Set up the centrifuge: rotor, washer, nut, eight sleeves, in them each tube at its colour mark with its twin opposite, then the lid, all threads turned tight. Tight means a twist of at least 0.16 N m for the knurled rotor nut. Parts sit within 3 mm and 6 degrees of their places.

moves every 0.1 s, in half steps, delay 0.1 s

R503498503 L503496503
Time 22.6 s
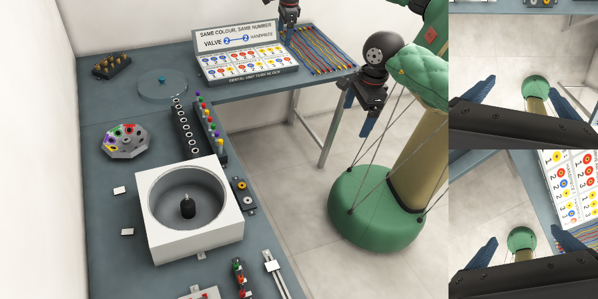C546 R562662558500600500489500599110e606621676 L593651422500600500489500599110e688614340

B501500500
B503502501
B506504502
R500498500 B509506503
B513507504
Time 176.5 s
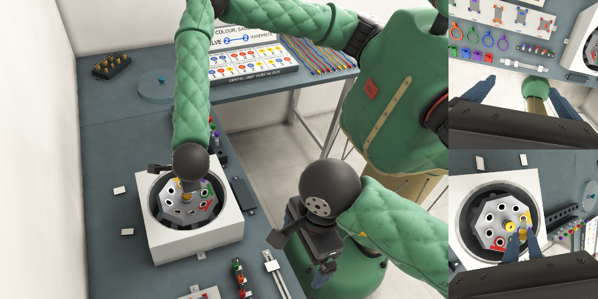C546 R475687397484586548472450582017e491596491 L541651322500600500468500595110e650616262

R499518516496500500500
R495530524
R493540528
R490554535
R490562537e490536505
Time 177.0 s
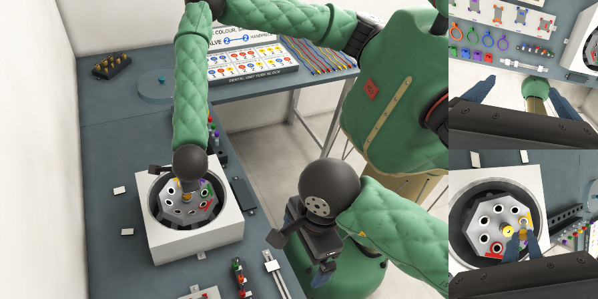C546 R474694402484587546472451583017e490599495 L541651322500600500469500595110e650616262

R492552532
R495536524
R497520516
R498508508500500500510
R500500504500500498505
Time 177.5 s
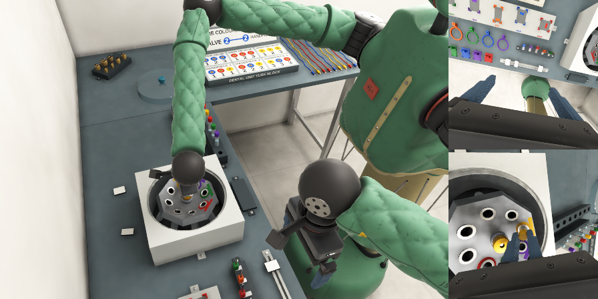C546 R471706408484587546472451583017e488604498 L541651322500600500468500595110e650616262

R502498502
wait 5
R502496504
hold
R502496504
hold
hold
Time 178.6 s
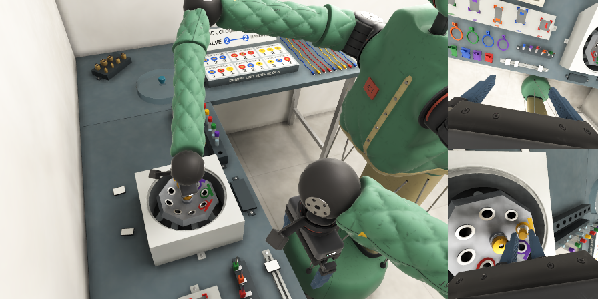C546 R472706408484587546472451582022e488605499 L541651322500600500468500595110e650616262

R504484496
R507470490498500500509
R510454491
R514450503498502500500
R522462535492508500500
R528484567486512499500
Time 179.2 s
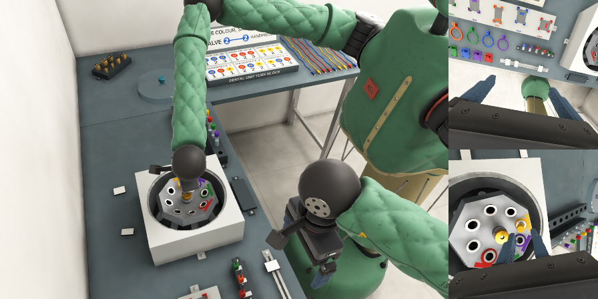C546 R474697407485588545473452584031e489600503 L541651322500600500469500595110e650616262

R531498591482512497500
R535502598482514497500e502506612
R539502600482516497500e508506616
R539500598482516497500
R539500598480514497500
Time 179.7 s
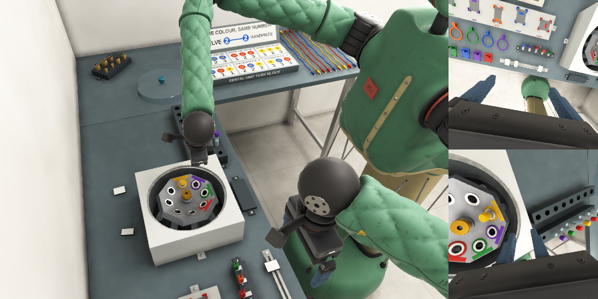C546 R481697428490594533482465592031e490599528 L541651323500600500469500595110e650616262

R537502598480514497500
R537502600482514497500
R537502600482514495500e540524622
R537502596482514495500e548524624
R535504590482516497500e554528621
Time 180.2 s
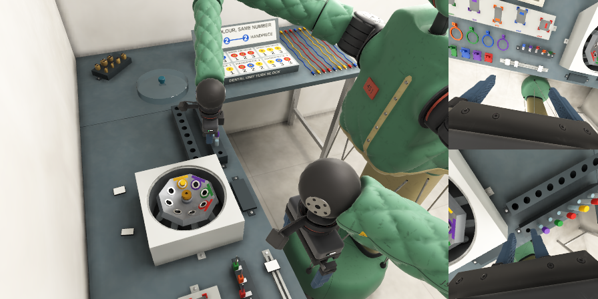C546 R491698453496598517493483598031e499604564 L541651322500600500469500595110e650616262

R528516571482514497500
R518530547484512497500
R509542524488510499500
R504544508492508498500
R500538500
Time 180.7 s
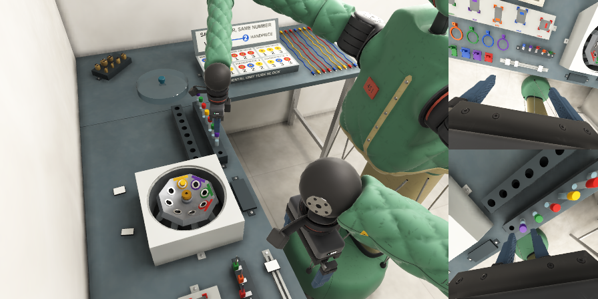C546 R497704469500600502505498600031e510613588 L541651322500600500468500595110e650616262

R502530500
R502514502
R504502502498500500500
hold
hold
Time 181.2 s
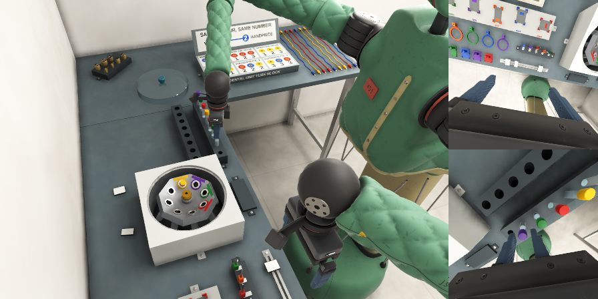C546 R497710469500600500506500600031e510616589 L541651322500600500469500595110e650616262

R500498502
hold
R500500500
R500500500
hold
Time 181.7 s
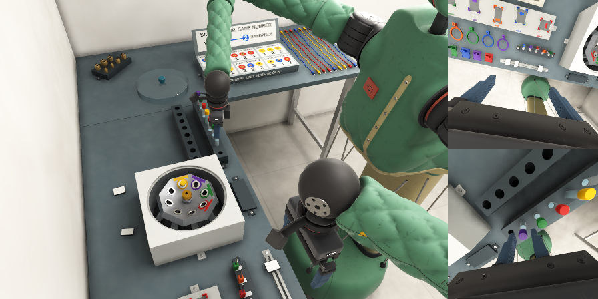C546 R497711469500600500506500600031e510617589 L541651322500600500469500595110e650616262

hold
hold
R502498502500500500483
hold
hold
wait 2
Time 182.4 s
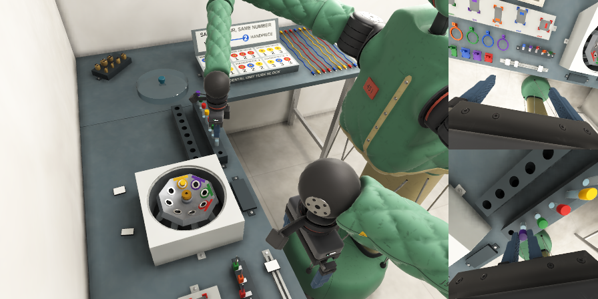C546 R497711469500600500506500600017e510617588 L541651322500600500469500595110e650616262

hold
R500490504e495492490
R500478504
R502458502
R502434502
R500416500
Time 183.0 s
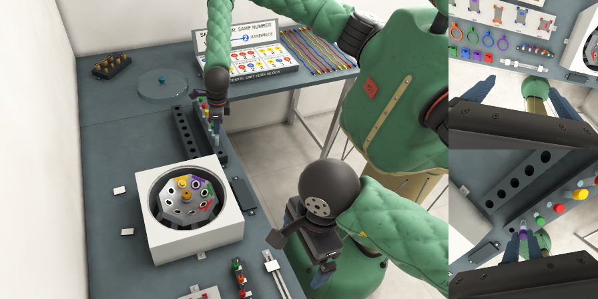C546 R497705469500600500506500600017e510614589 L541651322500600500469500595110e650616262

R500406498e506462496
R497410482506504500500e491450472
R488416459512508497500e469444436
R481432433518512495500e449446401
R478442417520514495500e442452377
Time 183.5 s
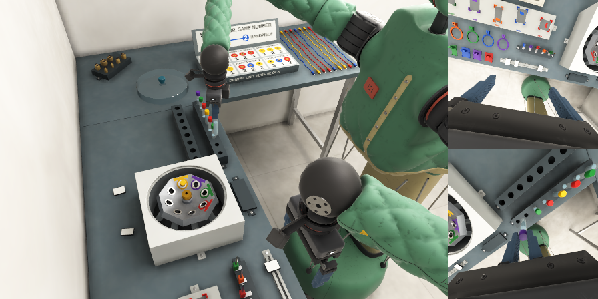C546 R495683463502600505510495599017e510603585 L541651323500600500468500595110e650616262

R475458409520516495500e443456363
R473474407520516495500e447470359
R473488407520514495500e452480356
R473498405518514495500e458490354
R471504407518514497500
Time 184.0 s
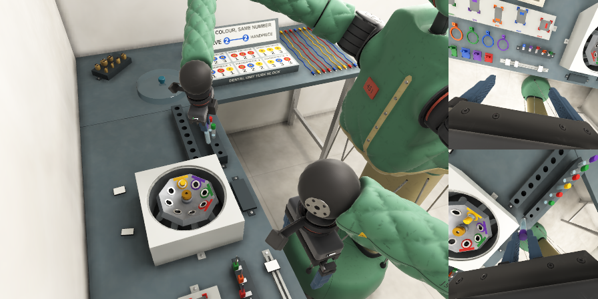C546 R488676438509597523523475594017e497592552 L541651322500600500468500595110e650616262

R471504405518514497500
R471504403518514497500
R471504405518512495500e485516357
R471504407518512495500e491520356
R471504409516514497500e497526360
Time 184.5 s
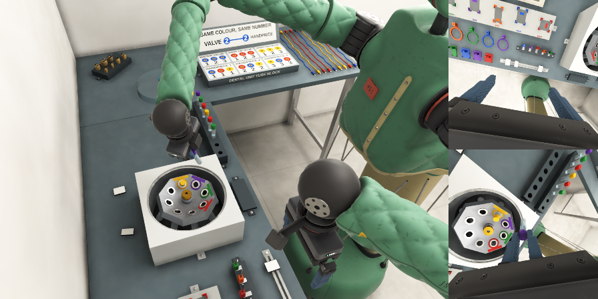C546 R479677410518590539533457584017e491593509 L541651322500600500468500595110e650616262

R478514423514512497500
R485528451510508499500
R493538478506504500500
R500536500
R502526508
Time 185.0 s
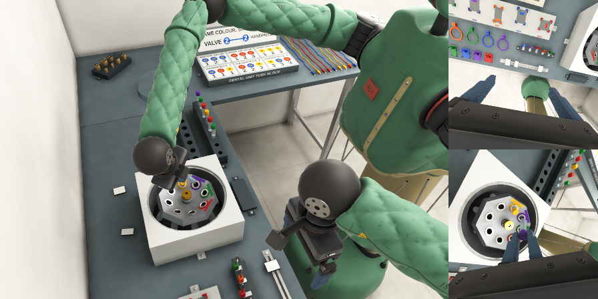C546 R475684397522586545538450577017e491598492 L541651322500600500469500595110e650616262

hold
hold
hold
hold
hold
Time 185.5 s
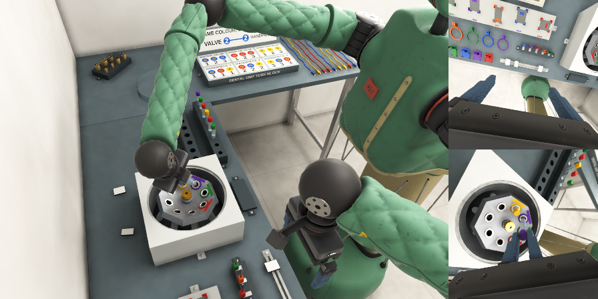C546 R475687398522587545538450578017e490600492 L541651322500600500468500595110e650616262

R502496506
hold
hold
hold
hold
R506506506
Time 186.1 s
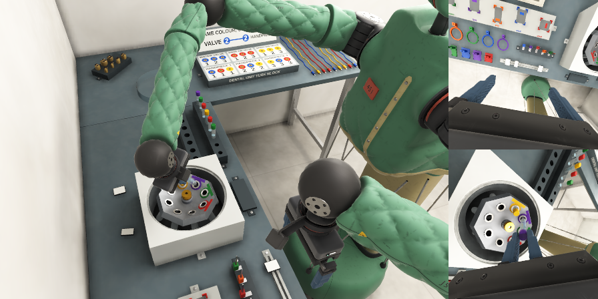C546 R475687398522587545538450578017e490600492 L541651322500600500469500595110e650616262

R509518512498500502500
R511530521
R511540527e494524500
R516554533e492532502
R518562535e490540507
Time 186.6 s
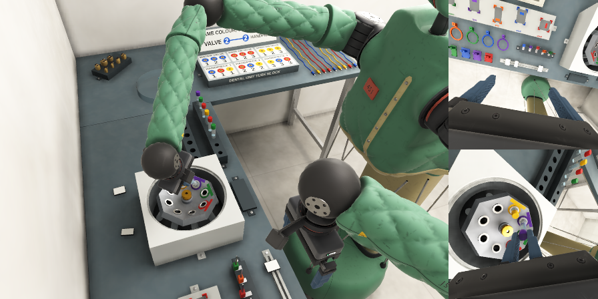C546 R478696403521587544539451578017e489603496 L541651322500600500469500595110e650616262

R516554531500500498500e492536504
R511538523e494532500
R509520514e496526494
R504508508500500500510e497518490
R502500504500500500505e499512488
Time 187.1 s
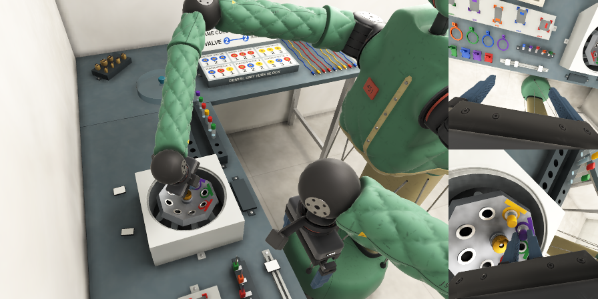C546 R480705408522587544538451578017e487608499 L541651322500600500468500595110e650616262

Re499512486
hold
hold
R502498504
hold
hold
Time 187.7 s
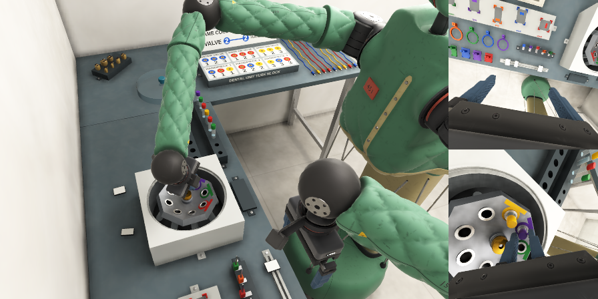C546 R480706408522587545538450578022e487608499 L541651322500600500469500595110e650616262

hold
R498482496
R495468490498502500509
R496452494498502502500
R499450510496502502500
R506464544492506506500e502478546
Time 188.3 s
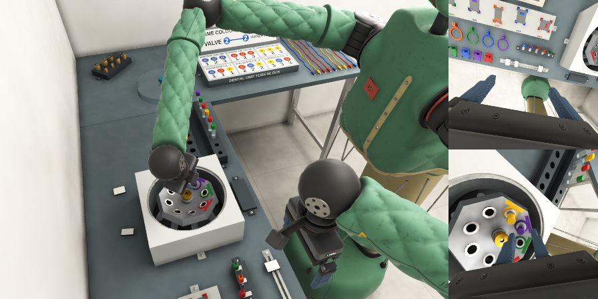C546 R479699406522587544539451578031e488605500 L541651322500600500469500595110e650616262

R516484581488512509500e500482586
R522498605487514511500e502492612
R522500609485514511500e506498620
R524502607485514511500e514498619
R524500607487514511500e520500621
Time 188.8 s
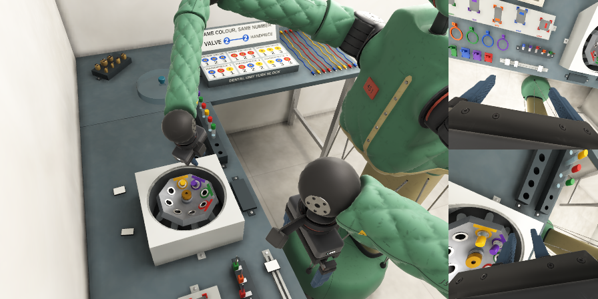C546 R484697431517594529552466578031e491599533 L541651323500600500469500595110e650616262

R523502605487514511500e526504623
R521502605485514511500e532510622
R522500609485514511500e543510628
R522500611487514511500
R522500611487514511500
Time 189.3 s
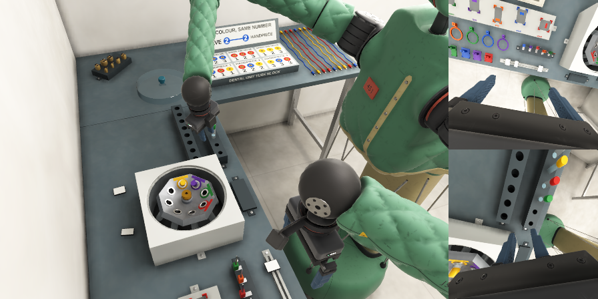C546 R489697456510598516564481575031e499599561 L541651322500600500469500595110e650616262

R522504607485514511500
R519512589485514511500e560534605
R514526567487512511500e548532580
R508540536490510509500
R503548510492508506500
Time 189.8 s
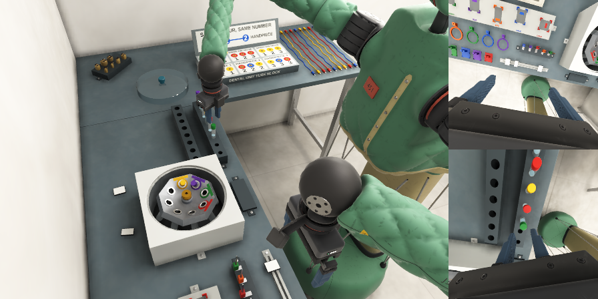C546 R494702479502600502573497568031e515606594 L541651323500600500468500595110e650616262

R500542498
R500532500
R502514502
hold
hold
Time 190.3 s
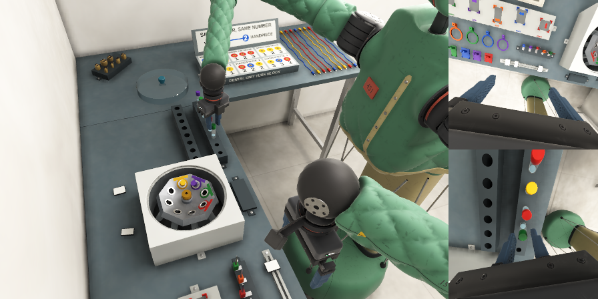C546 R494710479500600500575500566031e516611596 L540651322500600500469500595110e650616262

R502498502
hold
hold
R500498500
R500500500
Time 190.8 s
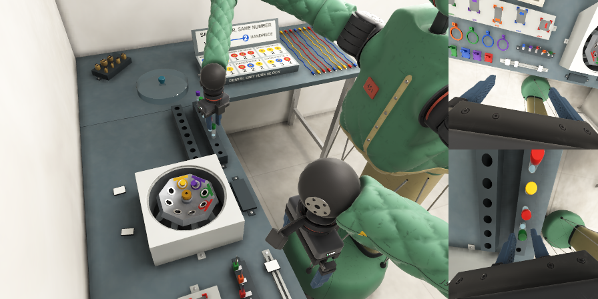C546 R494710479500600500575500566031e516612596 L541651322500600500469500595110e650616262

R502498500
hold
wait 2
R502498502500500500483
hold
hold
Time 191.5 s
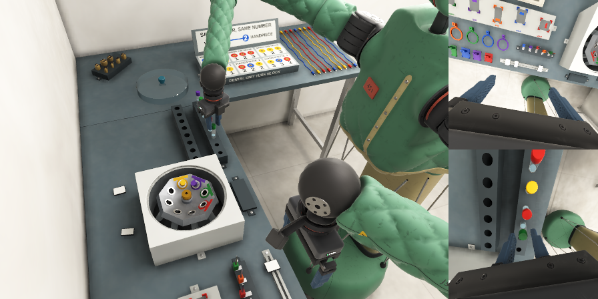C546 R494711479500600500575500566031e516612596 L541651322500600500468500595110e650616262

hold
hold
hold
R500492502
R500478502
R502456502e502482496
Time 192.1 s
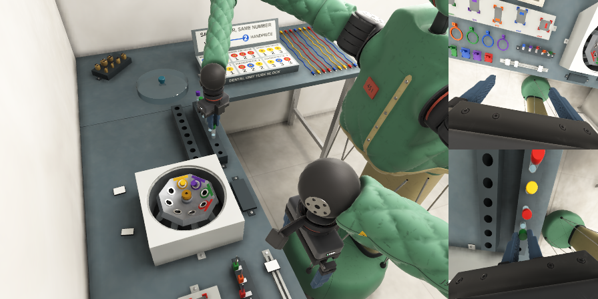C546 R493710479500600500575500566017e516611596 L541651322500600500469500595110e650616262

R502430502e508470502
R502410498e510464501
R500402494502502498500e506462498
R495408472504504494500e484460467
R485426443505508490500e458454430
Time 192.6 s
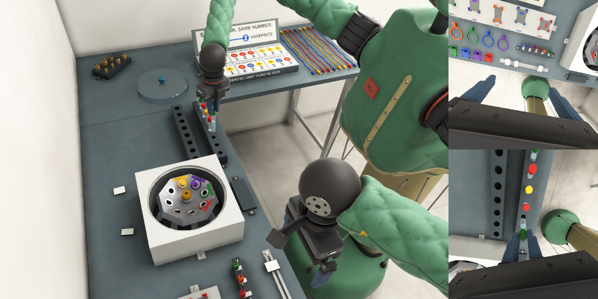C546 R493690478501600500576499565017e519604598 L541651323500600500468500595110e650616262

R480446417509512486500e437454395
R477456403511516481500e432458379
R477462399509516482500e438466375
R477468397509514482500
R479480401509514484500
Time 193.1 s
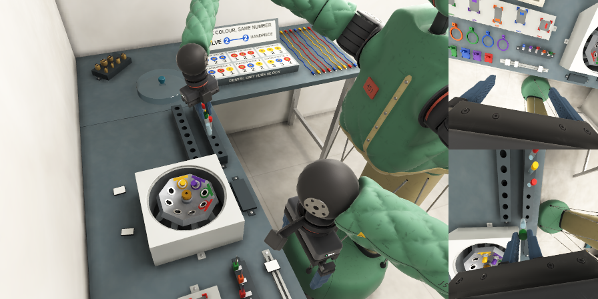C546 R487677454516598508582482555017e506592573 L540652322500600500469500595110e650616262

R479494399509514485500
R479502397509514485500e453506368
R476504395507514484500e457514362
R476504393507514484500e463522366
R476506395507514486500e469528367
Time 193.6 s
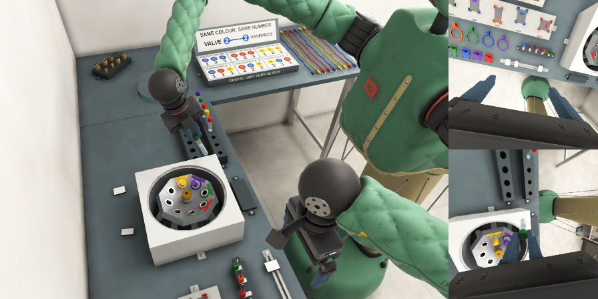C546 R481677427532594513584465542017e495591542 L541651322500600500469500595110e650616262

R479504397509512485500
R479502399509512485500
R483512411507512488500
R491528436504510492500
R500538466502506494500
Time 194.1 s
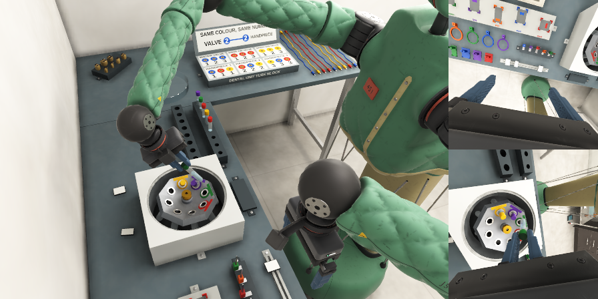C546 R475681399546587516582451529017e489600508 L541651322500600500469500595110e650616262

R505538490e494532462
R506526502
R504512506
hold
hold
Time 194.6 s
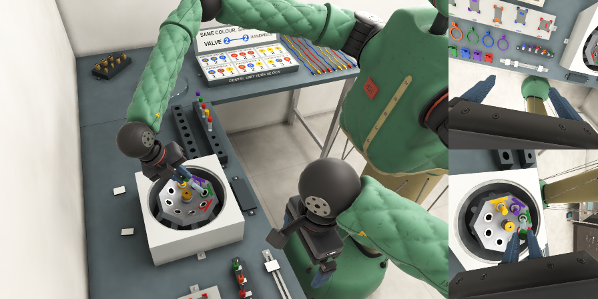C546 R476687397547587516582450528017e488603505 L541651322500600500469500595110e650616262

hold
hold
hold
R502494506
hold
hold
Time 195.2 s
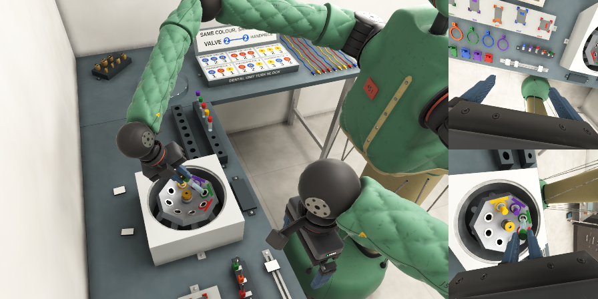C546 R476687397547587516582450528017e488603505 L541651322500600500468500595110e650616262

hold
R506506504502500502500
R512518507
R520530509
R525540511
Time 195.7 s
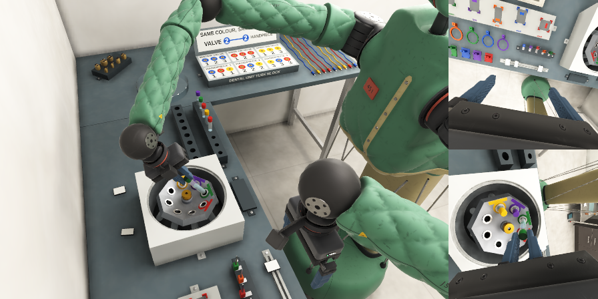C546 R477689398547587517582450527017e488603505 L541651322500600500469500595110e650616262

R533554514
R537562514498500500500e494536494
R533554512
R522536509
R514520507
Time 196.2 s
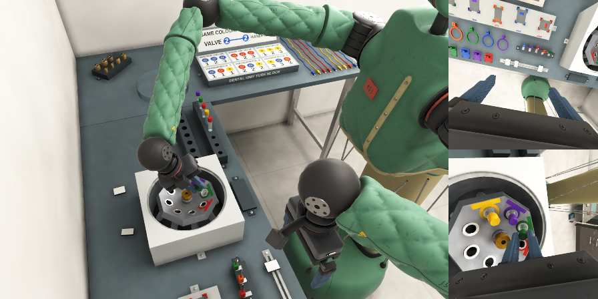C546 R485703401547587516582450528017e487609508 L541651322500600500469500595110e650616262

R506508506500500500510
R502500504500500500505
hold
hold
hold
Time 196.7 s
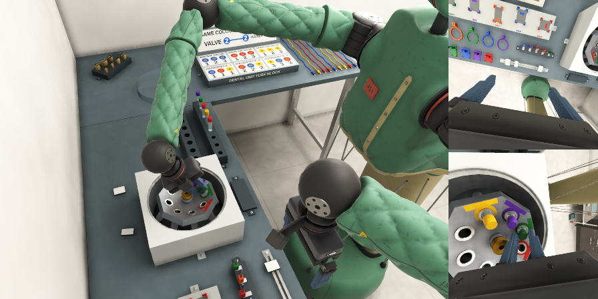C546 R486706401547587516582450528022e486610508 L541651322500600500468500595110e650616262

hold
R494482500
R488466499500500500509
R486452505500502502500
R489450521498502504500
R497464556498506508500e504476546
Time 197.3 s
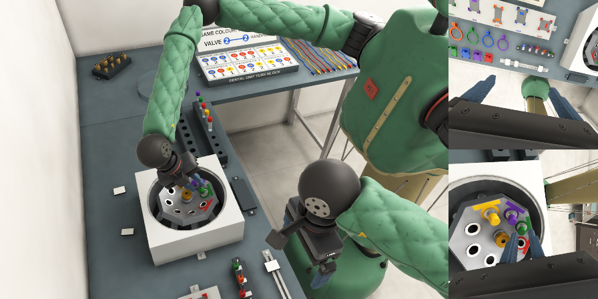C546 R484699401546587516583451527030e487608509 L541651322500600500469500595110e650616262

R505486588499510512500e508474578
R510496608497512516500e511476596
R512500612497512516500e515480601
R512502612497512516500e519486599
R512502610499512516500e525486601
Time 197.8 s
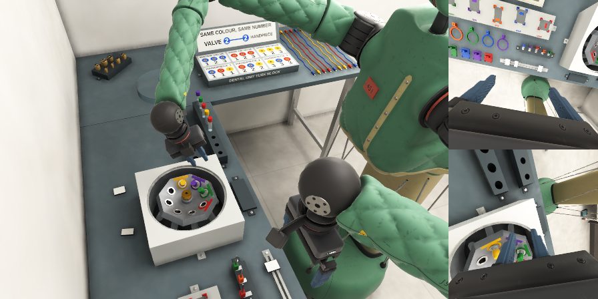C546 R485696425536593510590462520031e490599532 L541651323500600500469500595110e650616262

R510500612499512516500e529490601
R510500612499512516500e535490604
R510500614499512516500e539494604
R512500614499512516500e542522614
R512500614497512516500e548542622
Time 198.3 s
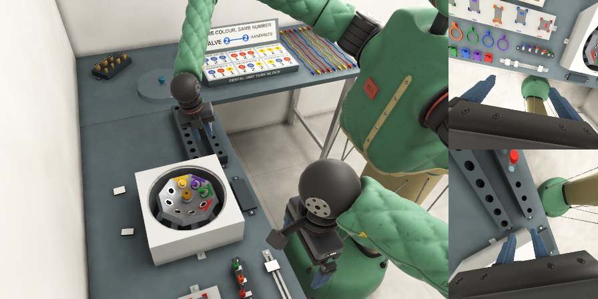C546 R488697457521598505597478509031e503596569 L541651322500600500469500595110e650616262

R510502614497512516500
R510502614499512516500e562544617
R510502610499512516500e566556611
R509514592499512516500
R506526570499512516500
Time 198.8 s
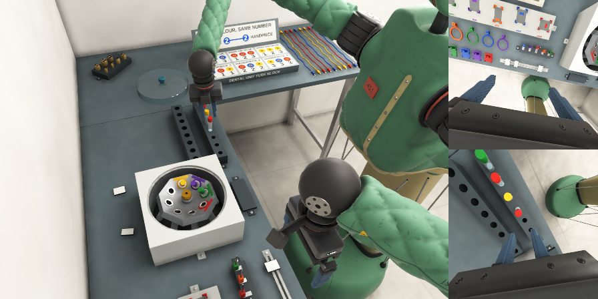C546 R490698483508600501600492500031e517606596 L541651322500600500468500595110e650616262

R502538538501510512500
R501546512500506508500e496532504
R500542500e488540497
R500532500
R502516502
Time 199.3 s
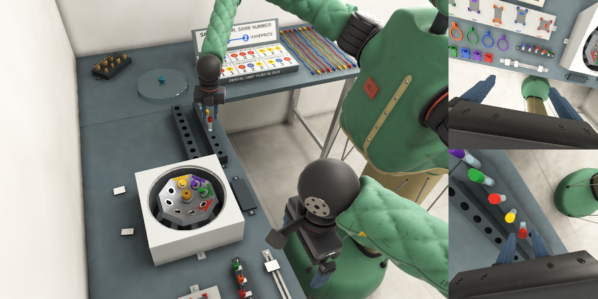C546 R490709489500600500600500494031e524616605 L540651322500600500469500595110e650616262

hold
hold
hold
hold
hold
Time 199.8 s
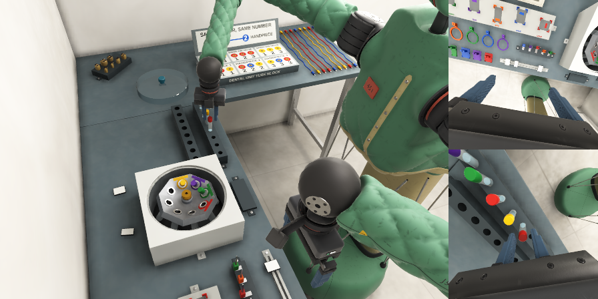C546 R490710490500600500600500494031e523617606 L541651323500600500469500595110e650616262

R500498498
hold
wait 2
R502498500500500500483
hold
hold
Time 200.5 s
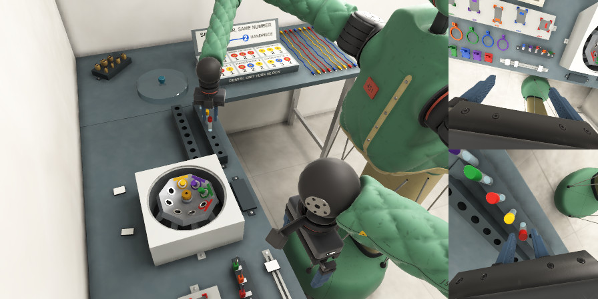C546 R490711489500600500600500494031e523617605 L541651323500600500469500595110e650616262

hold
hold
hold
R502490502
R502476502
R502452502
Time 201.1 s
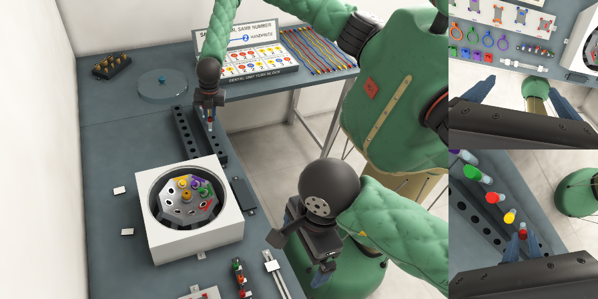C546 R490710489500600500600500494017e523617605 L541651322500600500469500595110e650616262

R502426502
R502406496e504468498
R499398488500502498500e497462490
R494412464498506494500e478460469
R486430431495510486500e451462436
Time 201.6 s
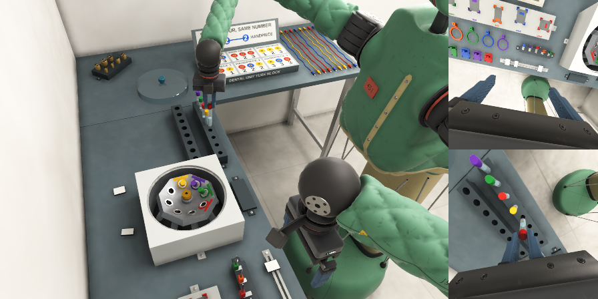C546 R490692488501600500600499494017e526611607 L541651323500600500468500595110e650616262

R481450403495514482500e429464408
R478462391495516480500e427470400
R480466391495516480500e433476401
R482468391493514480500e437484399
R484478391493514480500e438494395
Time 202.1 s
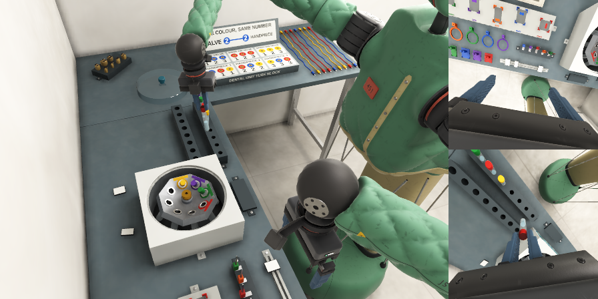C546 R484678461517598495596482480014e508601582 L540652322500600500469500595110e650616262

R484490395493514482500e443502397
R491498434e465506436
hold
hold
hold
